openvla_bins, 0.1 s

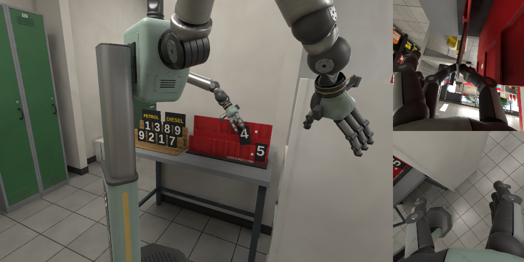R 372 8 555, 43 70 58, 49 35 -79, 126, tips 0 -75 145, 23 74 147, 0 74 147, -23 74 147. L 281 -26 1236, 55 82 -18, 46 -12 88, 0, tips 0 9 144, 23 -78 145, 0 -6 146, -23 -84 143. Base. Camera 529, 4 -96 -28

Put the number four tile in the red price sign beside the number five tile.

128 128 128 128 128 128 255 128 128 128 128 128 128 128 128 128 128 128 128 131 129 126 133 125 139 0 128 128 128 128 128 128 128 128 128 128 128 128 128 128 128
